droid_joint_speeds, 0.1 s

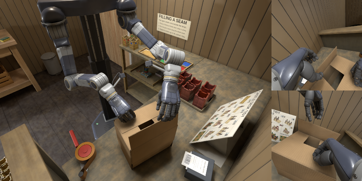R joints -1 32 -25 84 14 -59 27, 599 23 252, 15 39 -91, 97 11 20, 0, tips 14 41 124, 21 50 125, 4 49 125, -11 45 118, -28 53 110. L joints 19 68 -42 53 59 -64 -1, 709 105 360, 5 -31 -95, -92 34 -16, 49, tips 15 -15 124, 21 -78 125, 4 -79 125, -12 -78 122, -27 -81 109. Torso joints 743. Base. Camera 1053 -128 862, -69 26 -67, 39 92 -3

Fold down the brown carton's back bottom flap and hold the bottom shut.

[0.03, -0.04, 0.00, 0.01, 0.02, 0.02, -0.04, 1.00, 0.000, 0.000, 0.000, 0.000, 0.000, 0.000, 0.000, 0.000, 0.000, 0.000, 0.000, 0.000, 0.000, 0.000, 0.000, -0.02, -0.07, -0.02, 0.13, -0.58, 0.13, 1.17, 0.49, 0.000, 0.000, 0.000, 0.000, 0.000, 0.000, 0.000, 0.000, 0.000, 0.000, 0.000, 0.000, 0.000, 0.000, 0.000, 0.000, 0.000, 0.000, 0.00]
